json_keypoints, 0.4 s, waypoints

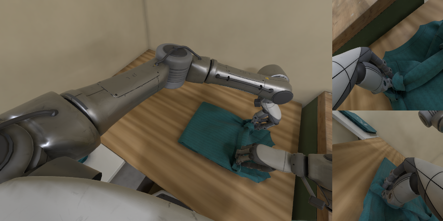R 379 -187 47, 6 29 -95, 19 94 30, 1, tips 18 46 132, 24 62 135, 7 63 135, -11 58 132. L 572 -227 48, 5 25 -97, 19 95 25, 0, tips 18 -47 133, 26 -61 136, 6 -58 135, -11 -53 132. Base. Head 20 53. Camera 125 23 592, 56 21 -80, 35 -94 0
{"right": {"points": [371.7, -222.1, 161.1, 377.0, -196.8, 43.5, 380.8, -177.4, 49.7], "thumb": [18.0, 45.8, 131.9], "index": [24.1, 62.4, 134.8], "middle": [7.0, 62.9, 135.0], "ring": [-11.0, 58.0, 131.7]}, "left": {"points": [565.8, -256.3, 164.2, 573.8, -217.4, 50.6, 570.0, -236.4, 45.5], "thumb": [18.0, -47.1, 133.2], "index": [26.0, -60.9, 135.8], "middle": [6.5, -58.3, 134.9], "ring": [-11.0, -53.3, 131.6]}, "base": [0.0, 0.0, 0.000], "head": [0.353, 0.921]}

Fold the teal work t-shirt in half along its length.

{"right": {"points": [370.2, -230.7, 161.1, 375.0, -206.3, 43.3, 378.7, -187.6, 49.0], "thumb": [18.5, 56.4, 127.9], "index": [23.0, 53.8, 131.3], "middle": [6.2, 56.7, 132.0], "ring": [-11.1, 58.6, 131.6]}, "left": {"points": [563.8, -267.3, 164.3, 571.5, -229.4, 50.2, 567.7, -248.5, 45.4], "thumb": [19.1, -60.6, 127.2], "index": [23.0, -49.9, 131.3], "middle": [6.3, -54.5, 132.5], "ring": [-11.0, -55.3, 131.6]}, "head": [0.356, 0.920]}
